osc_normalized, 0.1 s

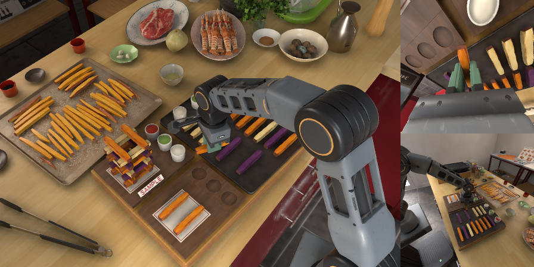R 481 -173 114, 0 0 -100, 79 -61 0, 14. Camera 196 384 930, 31 -54 -78, -87 -49 -1

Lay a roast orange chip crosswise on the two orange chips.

[-0.004, 0.087, 0.008, 0.008, 0.001, -0.117, 0.74]
